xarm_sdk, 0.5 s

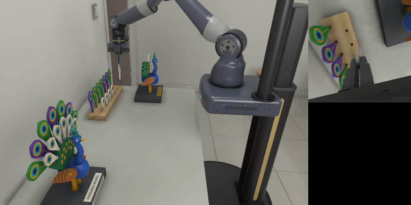R 602 -211 950, 0 12 -99, -100 3 0, 5. Base. Camera 296 1065 1392, 8 -88 -46, -100 -9 0
arm.set_servo_cartesian([602.1, -210.9, 949.8, 179.9, 7.1, -91.7])
arm.set_gripper_position(41)
base.move(0.0, 0.0, 0.0)

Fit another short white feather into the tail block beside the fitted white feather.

arm.set_servo_cartesian([517.8, -272.5, 1035.4, 179.5, 23.7, -90.7])
arm.set_gripper_position(49)
base.move(0.0, -0.1, 0.0)
